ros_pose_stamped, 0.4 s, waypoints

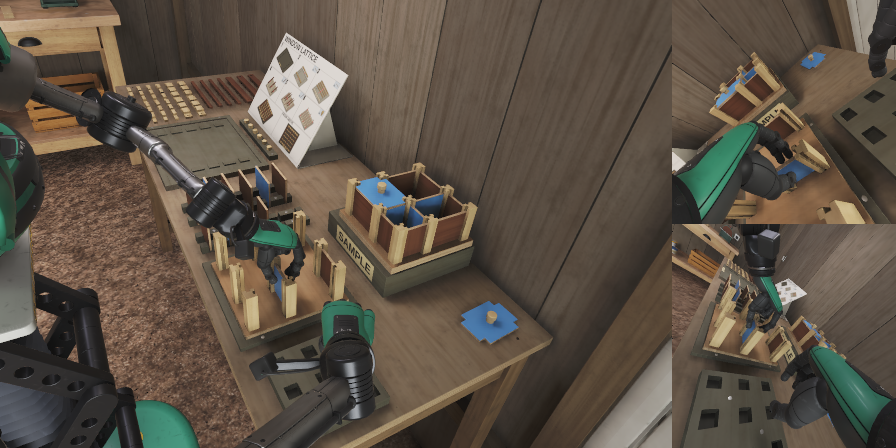R 442 -254 112, 18 30 -94, 46 82 35, 19, tips 15 23 125, 15 71 125, 6 43 74, -10 41 66, -21 39 59. L 439 -56 87, 4 0 -100, -100 3 -4, 18, tips 15 -30 125, 24 -63 125, 6 -63 125, -10 -41 62, -22 -40 56. Base. Camera 190 -638 703, 42 67 -61, 87 -48 6
right_pose: {position: {x: 0.4418, y: -0.2537, z: 0.1121}, orientation: {x: 0.252, y: 0.952, z: 0.169, w: 0.050}}
right_gripper: {position: 0.0190}
right_thumb: {thumb_x: 0.0150, thumb_y: 0.0230, thumb_z: 0.1245}
right_index: {index_x: 0.0148, index_y: 0.0706, index_z: 0.1251}
right_middle: {middle_x: 0.0059, middle_y: 0.0434, middle_z: 0.0743}
right_ring: {ring_x: -0.0101, ring_y: 0.0407, ring_z: 0.0656}
right_little: {little_x: -0.0211, little_y: 0.0395, little_z: 0.0593}
left_pose: {position: {x: 0.4395, y: -0.0558, z: 0.0866}, orientation: {x: -0.698, y: 0.716, z: -0.014, w: 0.017}}
left_gripper: {position: 0.0180}
left_thumb: {thumb_x: 0.0148, thumb_y: -0.0301, thumb_z: 0.1246}
left_index: {index_x: 0.0238, index_y: -0.0627, index_z: 0.1253}
left_middle: {middle_x: 0.0063, middle_y: -0.0635, middle_z: 0.1255}
left_ring: {ring_x: -0.0098, ring_y: -0.0408, ring_z: 0.0622}
left_little: {little_x: -0.0215, little_y: -0.0398, little_z: 0.0562}
base: {forward: 0.0000, left: 0.0000, turn_left: 0.000}

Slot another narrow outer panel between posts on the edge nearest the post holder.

right_gripper: {position: 0.0193}
right_thumb: {thumb_x: 0.0151, thumb_y: 0.0231, thumb_z: 0.1245}
right_index: {index_x: 0.0147, index_y: 0.0706, index_z: 0.1254}
right_middle: {middle_x: 0.0057, middle_y: 0.0436, middle_z: 0.0746}
right_little: {little_x: -0.0216, little_y: 0.0395, little_z: 0.0588}
left_pose: {position: {x: 0.4396, y: -0.0550, z: 0.1132}, orientation: {x: -0.698, y: 0.716, z: -0.014, w: 0.017}}
left_gripper: {position: 0.0184}
left_thumb: {thumb_x: 0.0149, thumb_y: -0.0297, thumb_z: 0.1246}
left_index: {index_x: 0.0238, index_y: -0.0624, index_z: 0.1253}
left_middle: {middle_x: 0.0063, middle_y: -0.0632, middle_z: 0.1255}
left_ring: {ring_x: -0.0098, ring_y: -0.0404, ring_z: 0.0657}
left_little: {little_x: -0.0211, little_y: -0.0394, little_z: 0.0591}
